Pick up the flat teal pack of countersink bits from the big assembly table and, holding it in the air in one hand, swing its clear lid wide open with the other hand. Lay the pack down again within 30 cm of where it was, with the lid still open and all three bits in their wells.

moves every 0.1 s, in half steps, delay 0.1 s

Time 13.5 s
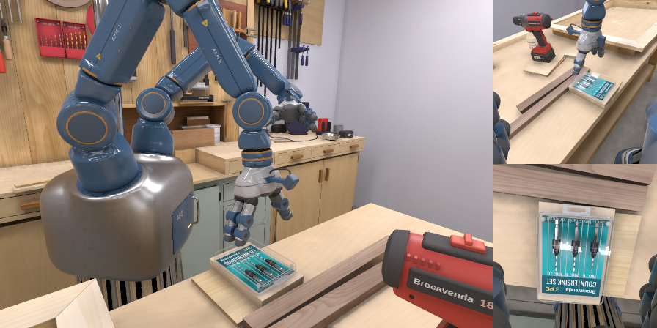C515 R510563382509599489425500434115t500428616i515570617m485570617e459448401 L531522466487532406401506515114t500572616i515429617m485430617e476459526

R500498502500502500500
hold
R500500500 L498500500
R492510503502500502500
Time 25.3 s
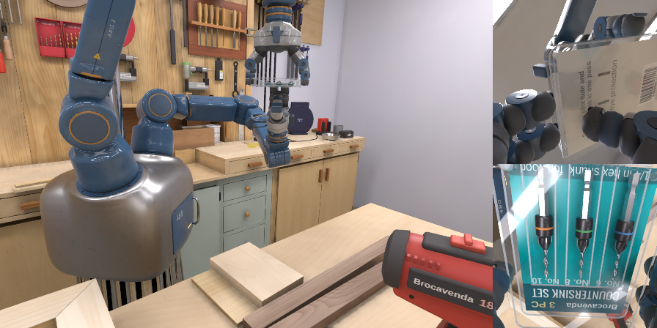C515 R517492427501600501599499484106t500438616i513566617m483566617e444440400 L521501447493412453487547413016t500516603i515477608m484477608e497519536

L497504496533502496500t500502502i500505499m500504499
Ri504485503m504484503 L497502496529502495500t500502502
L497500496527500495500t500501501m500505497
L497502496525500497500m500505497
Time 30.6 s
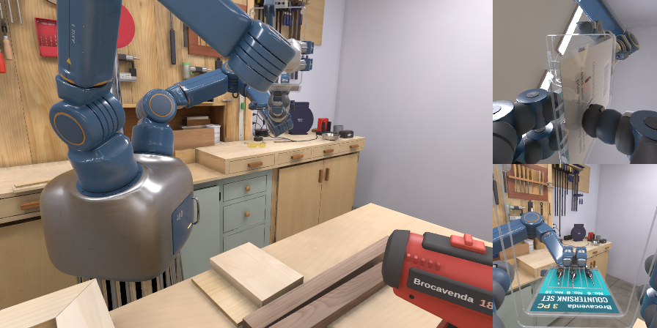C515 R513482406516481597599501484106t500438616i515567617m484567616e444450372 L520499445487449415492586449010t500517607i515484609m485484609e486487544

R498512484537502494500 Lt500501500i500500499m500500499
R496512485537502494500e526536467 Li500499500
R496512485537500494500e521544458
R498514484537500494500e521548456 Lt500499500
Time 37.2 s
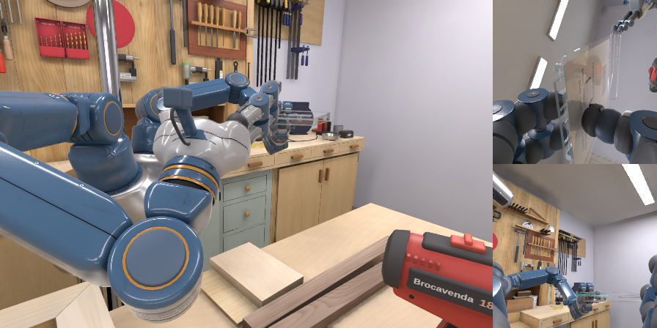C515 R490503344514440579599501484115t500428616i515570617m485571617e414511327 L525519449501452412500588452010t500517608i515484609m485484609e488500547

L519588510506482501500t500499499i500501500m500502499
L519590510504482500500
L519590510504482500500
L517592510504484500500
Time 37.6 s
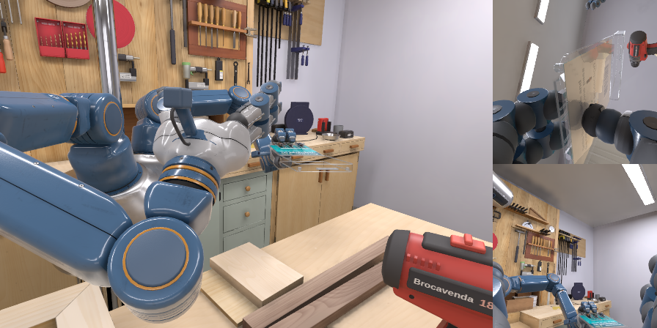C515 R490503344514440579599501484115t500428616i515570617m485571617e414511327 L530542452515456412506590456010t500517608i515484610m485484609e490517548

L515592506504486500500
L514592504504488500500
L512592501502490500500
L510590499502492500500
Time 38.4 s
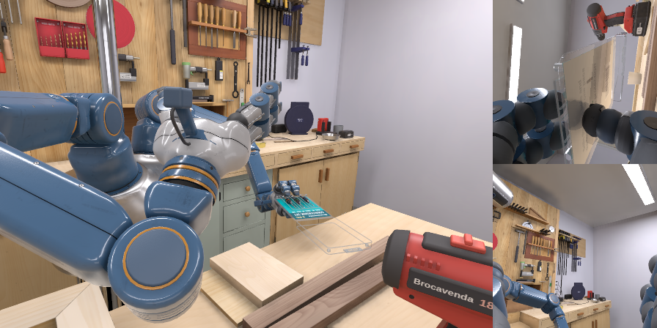C515 R490503344514440579599501484115t500428616i515570617m485571617e414511327 L535582452527459413512591461010t500517608i515484610m485484609e489547539

L503548494500498500500
L502540496
L503532492498498500500
L503526488496500500500t500498499i500503498m500502498
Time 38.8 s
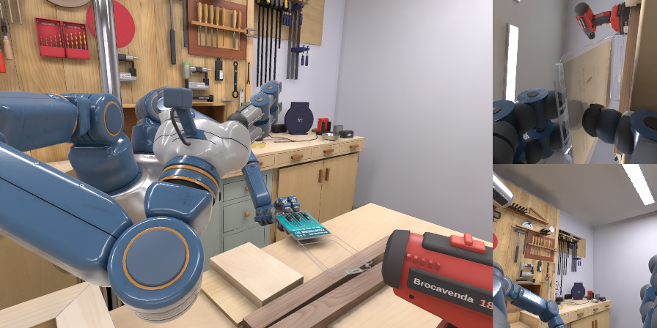C515 R490503344514440579599501484115t500428616i515570617m485571617e414511327 L536593451528459413513591461010t500517608i515484610m485485609e488555533

L503520488494500499500
L503516490494500497500
L501512494494500497500i500501499
L500510498494500499500
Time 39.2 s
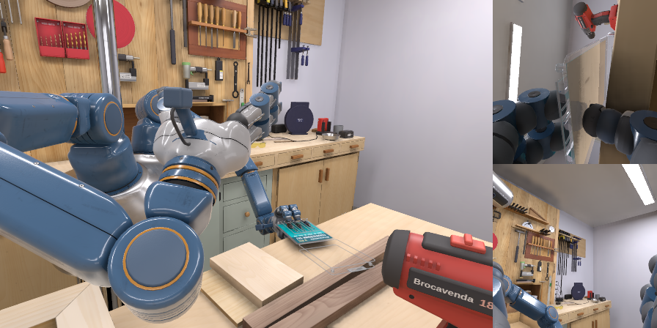C515 R490503344514440579599501484115t500428616i515570617m485571617e414511327 L536597449527456415514590458009t500517608i515485609m485485608e487560528

L500508498496498500500t500497499
hold
L500500500498500500500
hold
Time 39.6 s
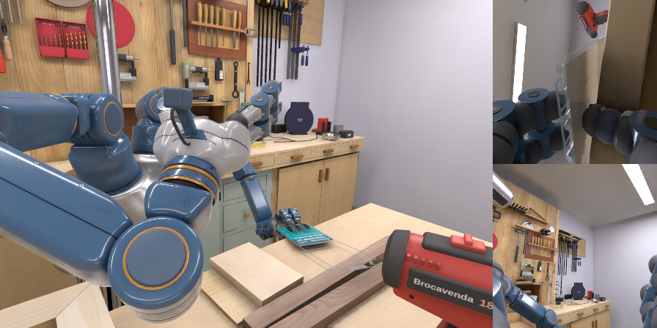C515 R490503344514440579599501484115t500428616i515570617m485571617e414511327 L536599448527453416515588455009t500517608i515485609m485485608e486563525

Lt500498499
hold
Lt500499499m500501499
L500500500i500501500m500501500
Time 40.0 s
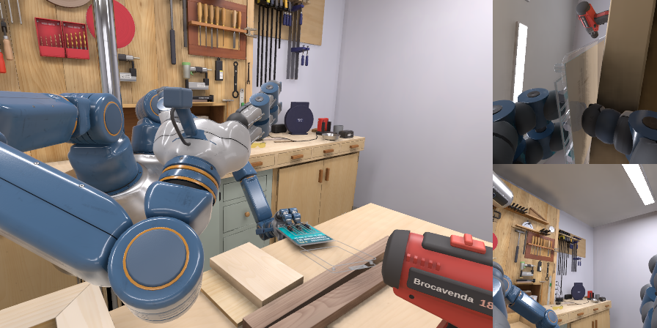C515 R490503344514440579599501484115t500428616i515570617m485571617e414511327 L537599449527452416514588455009t500516608i515484609m485485608e486563525

Lt500501500i500499500m500499500
L498500500t500501500i500498500
Lt500502500i500497500m500498500
Lt500503500i500497500m500497500
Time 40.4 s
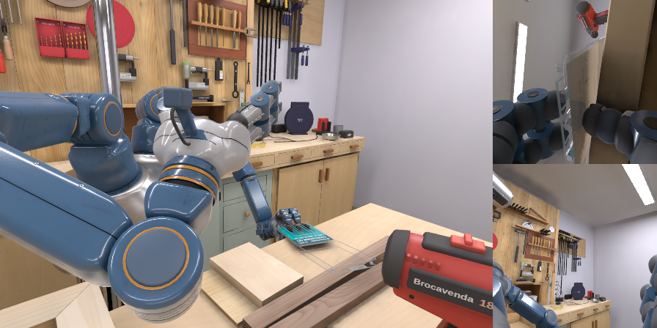C515 R490503344514440579599501484115t500428616i515570617m485571617e414511327 L536599449527452416514588455011t500518608i515483609m485484608e486563525

Lt500507500i500494500m500493500
Lt500509500i500494500m500492500
Lt500509500m500494501
Lt500505500
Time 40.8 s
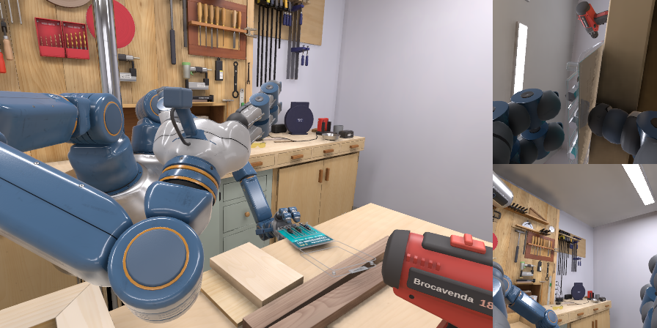C515 R490503344514440579599501484115t500428616i515570617m485571617e414511327 L536599449527452416514588455021t500523608i515479609m485479608e486563525

Lt500501500i500498501
L500500502t500499500
hold
L500502504t500499500i500499500
L497502506
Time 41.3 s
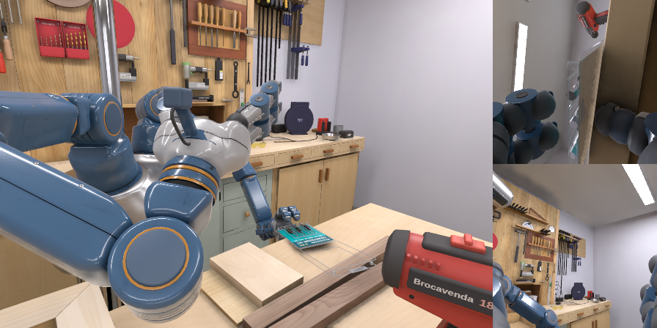C515 R490503344514440579599501484115t500428616i515570617m485571617e414511327 L536599449527452416514588455028t500527608i515476610m485476609e486564525

L497500508
L495500511
L492502519
L491504527
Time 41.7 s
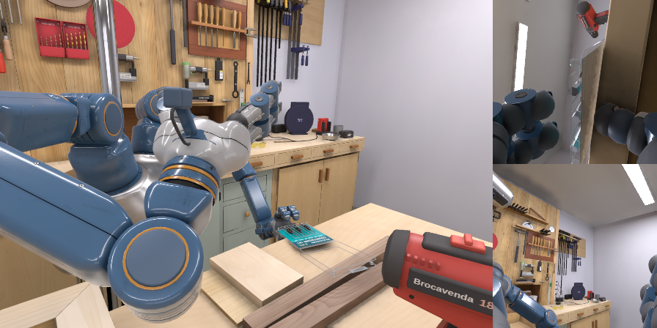C515 R490503344514440579599501484115t500428616i515570617m485571617e414511327 L536599451527452416514588455028t500526608i515475609m485476609e485563527

L490504533
L490502535
L490500533
L491494527
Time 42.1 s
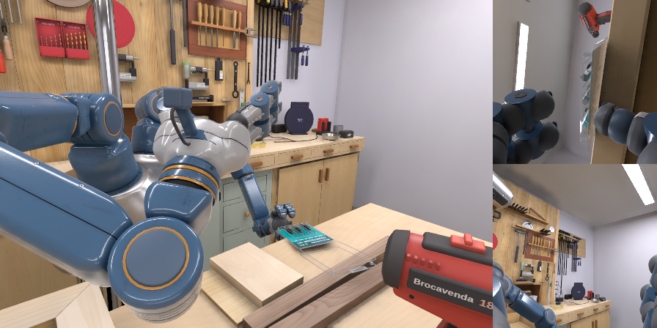C515 R490503344514440579599501484115t500428616i515570617m485571617e414511327 L534600457527452416514588455028t500526608i515475609m485476609e484563531

L494486515
L498482504
L501482494
L503482488
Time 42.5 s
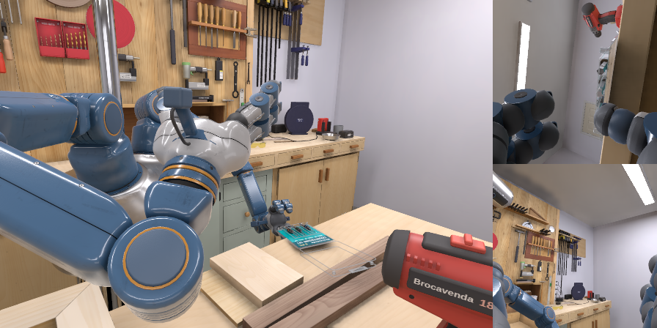C515 R490503344514440579599501484115t500428616i515570617m485571617e414511327 L533598461527452416514588455028t500526608i515475609m485476609e483560535

L506488483
L507494479
L507494475
L509494473
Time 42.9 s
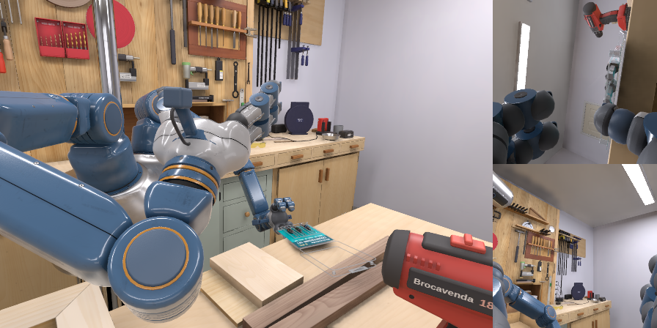C515 R490503344514440579599501484115t500428616i515570617m485571617e414511327 L534595457527452416514588455028t500526608i515475609m485476609e485559534

L509496475
L507496477
L504496480
L504498486
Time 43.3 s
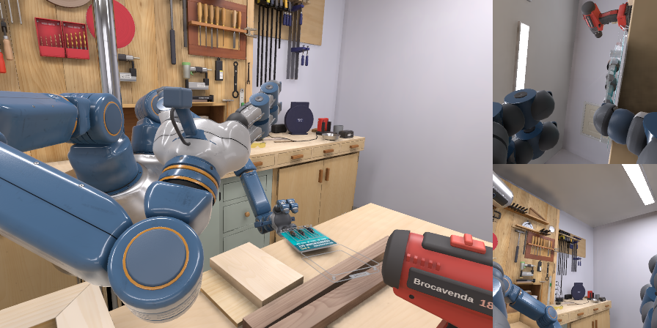C515 R490503344514440579599501484115t500428616i515570617m485571617e414511327 L536594452527452416514588454028t500526608i515475609m485476609e486560531

L503498492
hold
Lt500500501
hold
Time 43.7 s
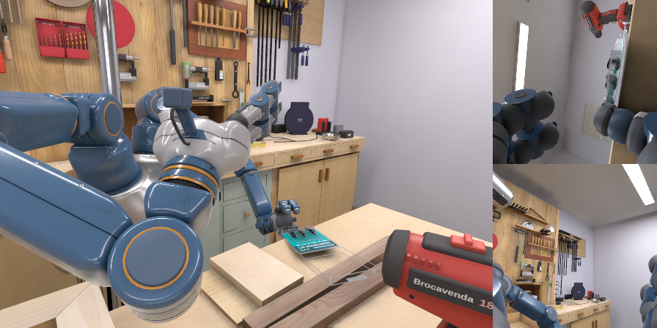C515 R490503344514440579599501484115t500428616i515570617m485571617e414511327 L536594450527452416514588455028t500526608i515475609m485476609e487560529

L498500504
L491494523e500486516
L484486544
L480480564t500500499
L477478572
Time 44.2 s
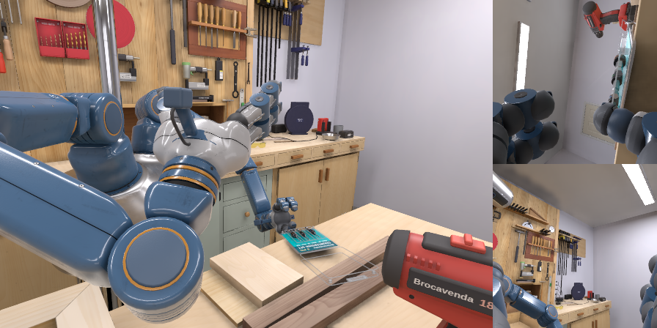C515 R490503344514440579599501484115t500428616i515570617m485571617e414511327 L534592457527453416514588455028t500526609i515475609m485476609e485556537

L478480566
L482484552
L490490529
hold
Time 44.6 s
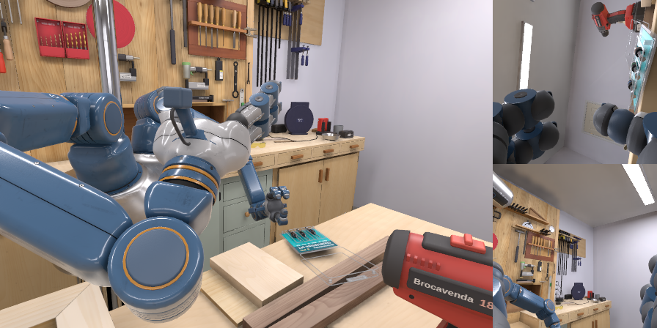C515 R490503344513440579599501484115t500428616i515570617m485571617e414511327 L530589469527453416514588455028t500526608i515475609m485476609e482551545

hold
hold
hold
hold
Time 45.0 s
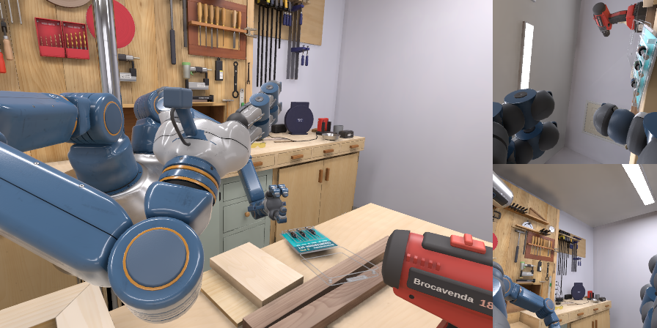C515 R490503344514440579599501484115t500428616i515570617m485571617e414511327 L530588470527452416514588455028t500526608i515475609m485476609e482551545

hold
hold
hold
hold
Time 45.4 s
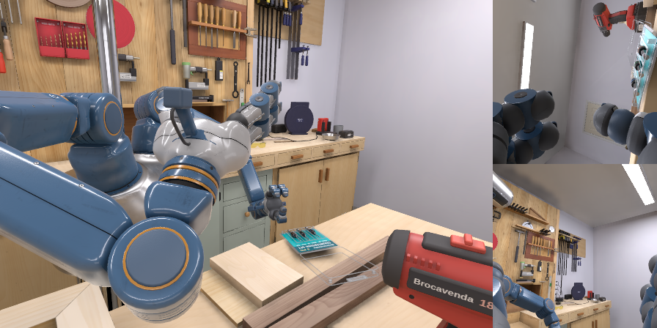C515 R490503344514440579599501484115t500428616i515570617m485571617e414511327 L530588470527452416514588455028t500526608i515475609m485476609e482551545

hold
hold
hold
hold
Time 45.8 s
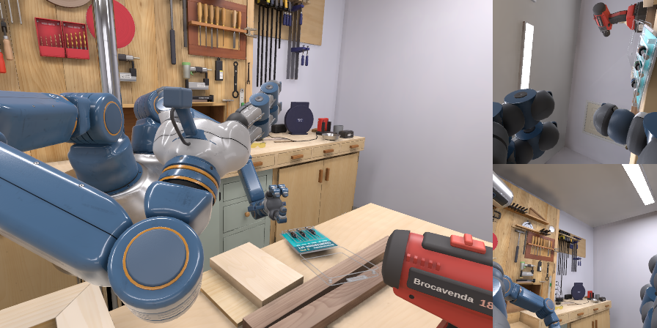C515 R490503344514440579599501484115t500428616i515570617m485571617e414511327 L530588470527452416514588455028t500526608i515475609m485476609e482551545

done
